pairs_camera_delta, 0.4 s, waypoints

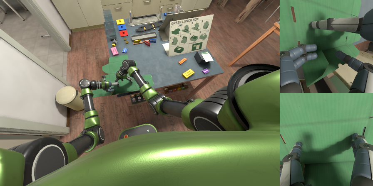R -146 -94 923, 0 40 92, 98 -20 9, 126, tips 0 -75 145, 12 74 147, -12 74 147. L -195 -42 859, 53 14 84, 82 -33 -46, 43, tips 0 31 129, 12 -30 131, -12 -29 131. Base. Camera 821, 0 -41 -91

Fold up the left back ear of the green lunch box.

R: position x=+1 y=+5 z=+5 rotation rx=-0.4 ry=+0.0 rz=-0.2 grip=-9 thumb thumb_x=+0 thumb_y=+4 thumb_z=+2 index index_x=+0 index_y=-4 index_z=+2 middle middle_x=+0 middle_y=-8 middle_z=+2 | L: position x=-47 y=+24 z=-30 rotation rx=-0.1 ry=+0.0 rz=+0.0 grip=+1 thumb thumb_x=+0 thumb_y=+0 thumb_z=+0 index index_x=+0 index_y=+0 index_z=+0 middle middle_x=+0 middle_y=-1 middle_z=+0 | base forward=+0 left=+0 turn_left=+0.0
